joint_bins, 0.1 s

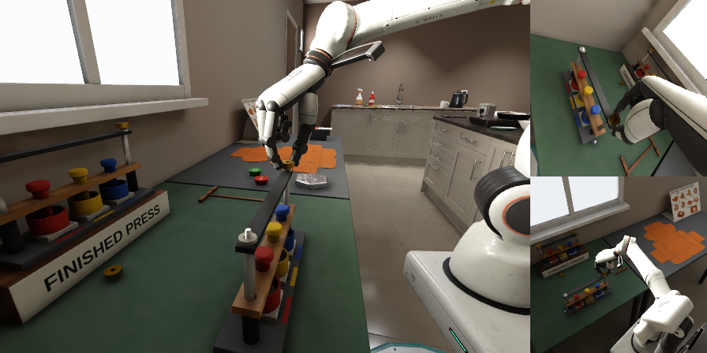R joints 26 -15 116 15 71 -87, 487 -74 194, 0 0 -100, 88 48 0, 9, tips 17 45 177, 26 89 177, 9 63 99, -14 59 88, -31 58 80. Torso joints 411. Base. Camera 509 453 337, 4 -94 -33, -100 -4 0

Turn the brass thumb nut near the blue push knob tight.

128 128 128 128 128 128 0 126 121 130 126 135 129 128 128 128 128 128 128 128 128 128 128 128 128 128
